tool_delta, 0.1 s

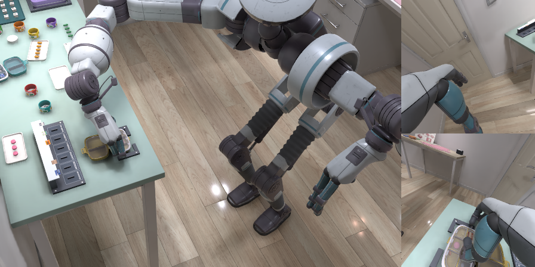R -222 1244 1038, 20 97 10, 39 1 -92, 23, tips 24 28 133, 25 89 135, 9 54 92. L 379 978 693, 0 100 0, 79 0 62, 119, tips 21 14 152, 30 -130 154, 6 -130 154. Base. Camera 2066, 3 74 67, 100 -4 0

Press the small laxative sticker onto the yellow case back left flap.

R500501500502497499501t500500501i500500500m500500500 L500500500 B500500500
